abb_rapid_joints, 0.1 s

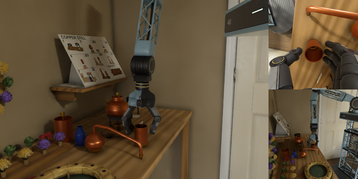R joints 52 67 18 120 -115 16 75, 465 -273 881, 4 0 -100, 100 -8 4, 74, tips 0 -50 176, 30 47 178, 0 48 178, -30 47 178. Torso joints 801. Camera 366 659 1227, 13 -97 -18, -99 -13 -2
MoveAbsJ [52.4,66.7,18.1,119.8,-115.0,16.4,75.4], vmax, fine, tool0;
g_MoveTo 73.9;
Set_thumb [0.0,-49.7,175.9];
Set_index [30.3,47.2,178.1];
Set_middle [0.0,47.6,178.1];
Set_ring [-30.3,47.4,178.2];
Set_torso [801.4];

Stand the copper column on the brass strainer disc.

MoveAbsJ [52.5,66.9,18.2,119.8,-115.2,16.5,75.5], vmax, fine, tool0;
g_MoveTo 68.8;
Set_thumb [0.0,-45.7,175.9];
Set_index [30.3,43.2,178.1];
Set_middle [0.0,43.6,178.0];
Set_ring [-30.3,43.4,178.2];
